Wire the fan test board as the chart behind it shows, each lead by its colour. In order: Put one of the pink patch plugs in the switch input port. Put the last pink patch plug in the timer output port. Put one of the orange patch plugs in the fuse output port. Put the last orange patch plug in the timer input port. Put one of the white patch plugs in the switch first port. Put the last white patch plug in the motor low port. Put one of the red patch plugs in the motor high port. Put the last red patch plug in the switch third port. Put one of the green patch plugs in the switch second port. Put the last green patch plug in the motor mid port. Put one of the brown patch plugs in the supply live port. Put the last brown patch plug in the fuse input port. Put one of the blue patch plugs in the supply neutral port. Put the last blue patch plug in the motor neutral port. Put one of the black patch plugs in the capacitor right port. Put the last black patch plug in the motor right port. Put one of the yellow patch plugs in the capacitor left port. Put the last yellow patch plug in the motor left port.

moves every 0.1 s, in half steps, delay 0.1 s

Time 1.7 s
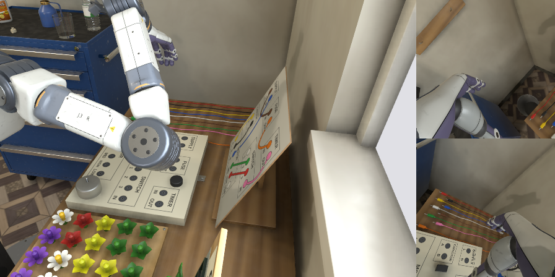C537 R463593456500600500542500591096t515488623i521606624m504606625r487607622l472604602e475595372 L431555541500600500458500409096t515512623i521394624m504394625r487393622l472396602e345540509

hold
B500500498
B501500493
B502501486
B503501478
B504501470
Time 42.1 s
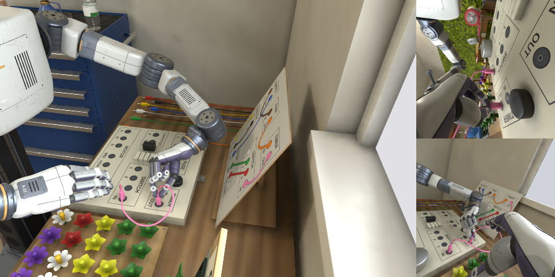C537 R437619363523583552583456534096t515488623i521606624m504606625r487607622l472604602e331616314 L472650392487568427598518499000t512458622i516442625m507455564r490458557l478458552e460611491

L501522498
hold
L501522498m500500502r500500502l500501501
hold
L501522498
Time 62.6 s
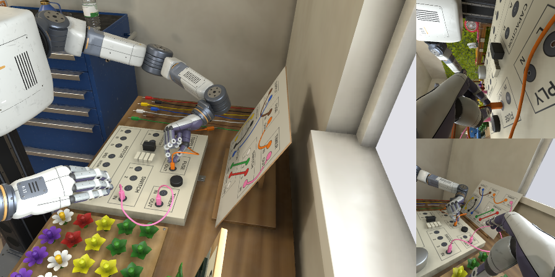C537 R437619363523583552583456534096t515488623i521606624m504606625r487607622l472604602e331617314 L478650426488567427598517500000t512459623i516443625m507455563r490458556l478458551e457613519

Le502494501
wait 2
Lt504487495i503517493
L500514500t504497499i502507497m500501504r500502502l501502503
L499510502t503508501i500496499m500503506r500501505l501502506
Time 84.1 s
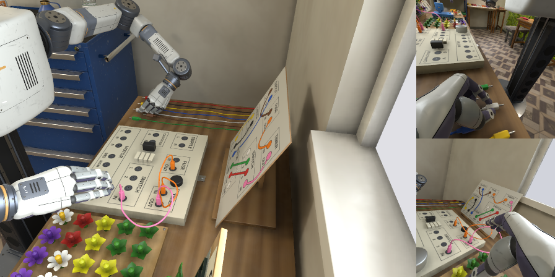C537 R437619363523583552583456534096t515488623i521606624m504606625r487607622l472604602e331617314 L439662515434575510515500599001t519465624i520444626m507455562r490459556l478459551e419588573

hold
Li503518492
Lt501483494i502516493
L500502500t500493498i501507498
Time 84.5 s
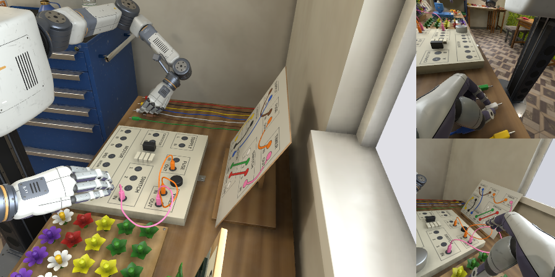C537 R437619363523583552583456534096t515488623i521606624m504606625r487607622l472604602e331617314 L439662515434575510515500599001t519465624i516444625m507455562r490457556l478458551e419588573

Lt500501500i501500500
L498504499t500503500i500498500
Lt500504500i500496500
Lt499508500i499490500m500500502r500501502l500501501
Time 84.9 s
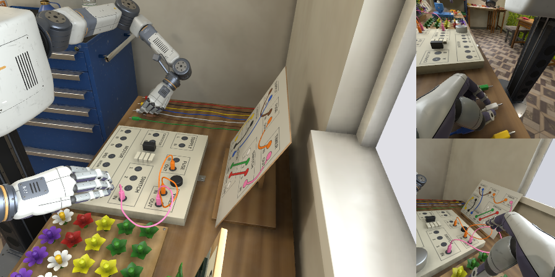C537 R437619363523583552583456534096t515488623i521606624m504606625r487607622l472604602e331617314 L438662514434575510515501599005t518468624i516442626m507455562r490457556l478458551e419588573

Lt498506500i499491500m500501507r500501505l501502505
Lt498502500i499495500m500501505r500503507l500501503
Lt498500500m500501507r500501509l501501505
L499502502m500500505r500501509l501501504
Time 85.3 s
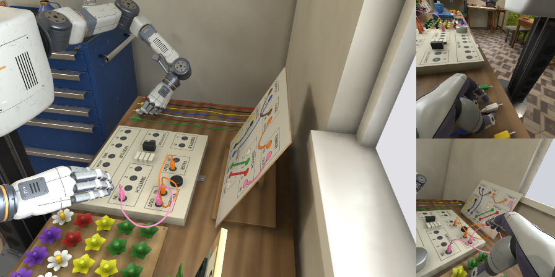C537 R437619363523583552583456534096t515488623i521606624m504606625r487607622l472604602e331617314 L438662514435575510515501599014t516474624i515433626m507456568r490460561l478460555e419588573

Lm500500505r500499508
L500500500r500499506l500500502
L500498500r500499504l500500501
L503490499503500499500
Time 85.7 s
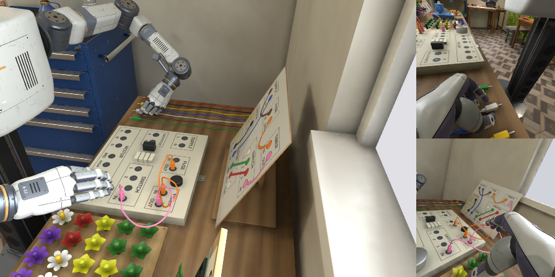C537 R437619363523583552583456534096t515488623i521606624m504606625r487607622l472604602e331617314 L438662515435575510515501599014t516474624i515433626m507457573r490460570l479461559e419588573

L508480498500500496500r500499502
L515472497500500488500r500499496
L523470497498500483500r500500495
L524476498496500482500r500500495
